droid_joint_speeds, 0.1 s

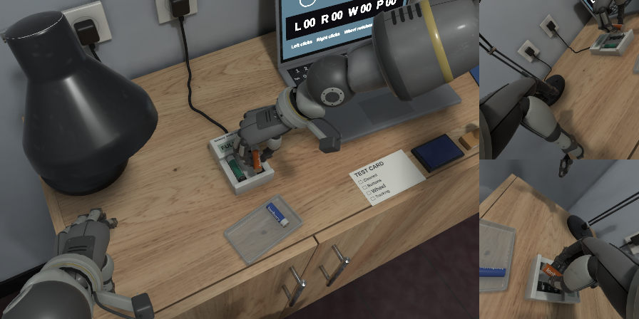R joints 115 33 -130 100 104 -18 -15, 580 -56 77, 0 0 -100, 37 93 0, 9, tips 12 29 105, 20 50 105, 5 51 105, -8 35 47, -18 35 43. L joints 56 75 -61 137 35 -56 54, 494 215 127, 10 -3 -99, -95 29 -11, 81, tips 13 10 103, 18 -89 104, 3 -90 105, -11 -90 102, -24 -88 86. Torso joints 222. Camera 258 143 684, 47 -24 -85, -42 -91 2

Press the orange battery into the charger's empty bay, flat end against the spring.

[-0.73, 0.09, 1.09, -0.65, 0.73, -1.24, -1.80, 1.00, 0.000, 0.000, 0.000, 0.000, 0.000, 0.000, 0.000, 0.000, 0.000, 0.000, 0.000, 0.000, 0.000, 0.000, 0.000, 0.01, 0.01, 0.01, 0.02, 0.01, -0.01, 0.00, 0.00, 0.000, 0.000, 0.000, 0.000, 0.000, 0.000, 0.000, 0.000, 0.000, 0.000, 0.000, 0.000, 0.000, 0.000, 0.000, -0.005]
